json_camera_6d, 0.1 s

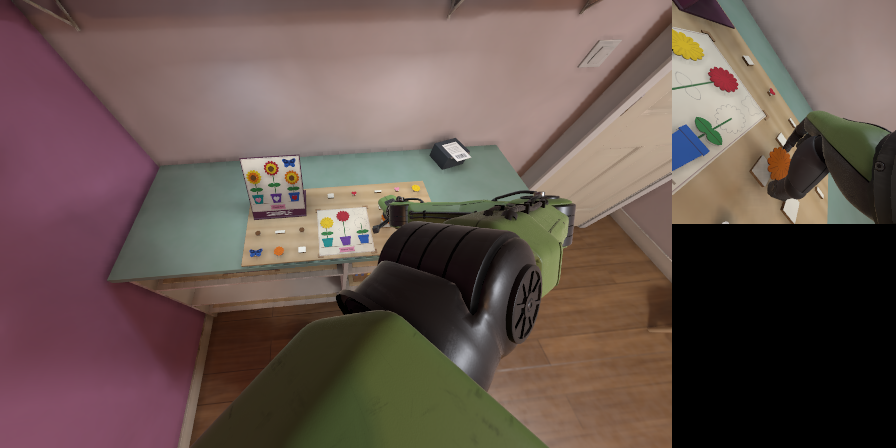R 198 -27 847, 29 41 86, -27 -83 49, 32, tips 15 15 125, 15 79 125, 6 45 65, -10 42 58. Base. Head -46 57. Camera 756, 0 -54 -84
{"arm": {"position": [0.198, -0.027, 0.847], "rotation": [-0.921, 0.368, 0.128, -0.265, -0.832, 0.486], "gripper": 0.032, "thumb": [0.015, 0.015, 0.125], "index": [0.015, 0.079, 0.125], "middle": [0.006, 0.045, 0.065], "ring": [-0.010, 0.042, 0.058]}, "base": [0.000, 0.000, 0.000], "head": [-0.807, 1.003]}

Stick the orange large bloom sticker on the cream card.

{"arm": {"position": [0.149, -0.027, 0.848], "rotation": [-0.935, 0.341, 0.099, -0.259, -0.846, 0.467], "gripper": 0.017, "thumb": [0.016, 0.019, 0.124], "index": [0.015, 0.073, 0.125], "middle": [0.006, 0.044, 0.067], "ring": [-0.010, 0.041, 0.060]}, "base": [0.000, 0.000, 0.000], "head": [-0.807, 1.003]}
